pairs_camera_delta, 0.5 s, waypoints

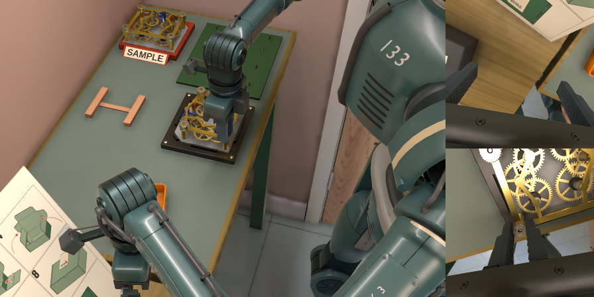R 5 -34 1225, 0 68 73, 40 -67 63, 18. L -125 203 903, -1 68 73, 3 -73 68, 110. Base. Camera 940, 1 -68 -73

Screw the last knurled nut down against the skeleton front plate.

R: position x=+0 y=+0 z=-2 rotation rx=+0.7 ry=+33.8 rz=+36.5 grip=-18 | L: position x=+0 y=+0 z=+0 | base forward=+0 left=+0 turn_left=+0.0
